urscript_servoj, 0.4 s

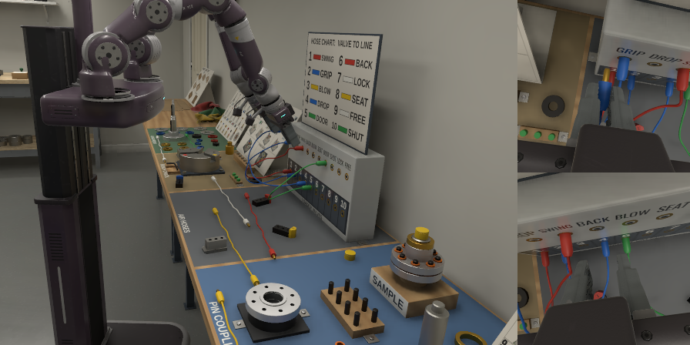R joints -25 49 11 92 42 -6 -36, 569 30 226, 51 16 -84, 30 -95 0, 29. L joints -8 19 49 91 53 -18 -30, 519 179 232, 54 17 -83, 30 -95 0, 13. Torso joints 910. Base. Camera 422 -1291 550, 3 95 -31, 100 -2 4
servoj([-0.4334, 0.8541, 0.1870, 1.6091, 0.7359, -0.1007, -0.6236]) # right
rq_move(175) # right
servoj([-0.1437, 0.3374, 0.8559, 1.5886, 0.9239, -0.3127, -0.5241]) # left
rq_move(219) # left
set_torso([0.910])
set_base([0.000, 0.000, 0.0000])

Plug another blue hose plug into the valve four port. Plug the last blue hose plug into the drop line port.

servoj([-0.2742, 0.6348, 0.3293, 1.5962, 0.6940, 0.0254, -0.7182]) # right
servoj([-0.2766, 0.5656, 0.6729, 1.5282, 1.1502, -0.3451, -0.6331]) # left
rq_move(255) # left
set_base([0.000, 0.000, 0.0001])
